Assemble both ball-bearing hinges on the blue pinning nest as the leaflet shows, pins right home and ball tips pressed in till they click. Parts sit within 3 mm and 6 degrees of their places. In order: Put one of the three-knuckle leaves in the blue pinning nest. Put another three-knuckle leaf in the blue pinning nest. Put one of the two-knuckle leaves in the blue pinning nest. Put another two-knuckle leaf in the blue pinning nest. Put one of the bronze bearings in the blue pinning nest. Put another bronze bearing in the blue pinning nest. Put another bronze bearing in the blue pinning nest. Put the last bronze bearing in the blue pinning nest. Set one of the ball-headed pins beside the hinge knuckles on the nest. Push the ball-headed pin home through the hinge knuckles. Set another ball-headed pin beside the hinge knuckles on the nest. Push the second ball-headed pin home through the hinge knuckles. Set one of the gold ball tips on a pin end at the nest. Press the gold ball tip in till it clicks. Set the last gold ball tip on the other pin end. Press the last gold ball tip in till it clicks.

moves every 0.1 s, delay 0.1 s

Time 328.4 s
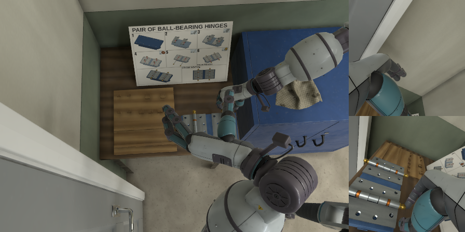C573 R554827359494599489401496513012t522535653i523580655m508554593e679723400 L512669307481537591595485526119t521514652i530370654m506370654e522746216

R501472504502494509500t500499501i500498500
R500461494502493511500t500495501i499508501
R498458485502493513500t500492500i498513501
R497461481502493512500t500490500i498515501
R497466482502494511500t500489500i498513500
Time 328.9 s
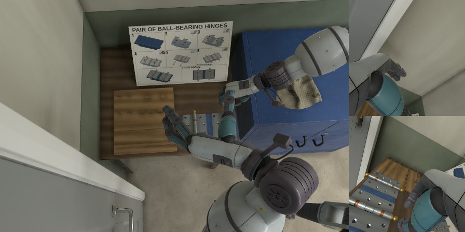C573 R553812358478597491402478502017t521531654i523583655m508554593e687714399 L512669307481536591596485526119t521514652i530370654m506370654e522746216

R498474487501496508500t500490500i499510500
R499482491501497506500
R499490495
R499496498500499501500
hold
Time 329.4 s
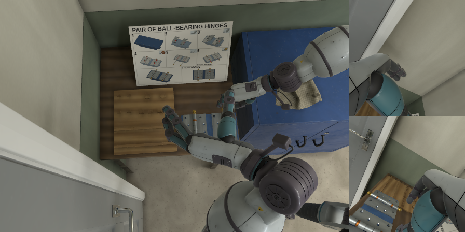C573 R551799352466594492406466494037t521518653i522597655m508554593e691709398 L512669307481536591595485526119t521514652i530370654m506370654e522746216

hold
hold
hold
hold
hold
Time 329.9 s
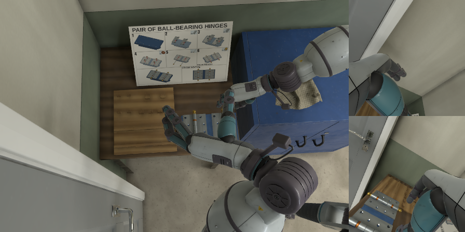C573 R551799352466594491406466494037t521518653i522598655m508554593e691710398 L512669307481536591595485526119t521514652i530370654m506370654e522746216

hold
hold
hold
hold
hold
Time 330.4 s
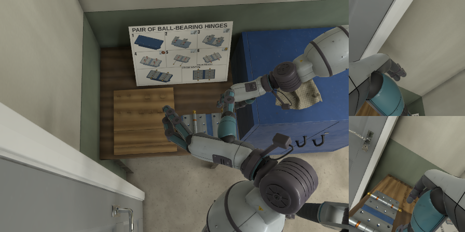C573 R551799352466594491406466494037t521518653i522598655m508554593e691710398 L512669307481536591595485526119t521514652i530370654m506370654e522746216

done
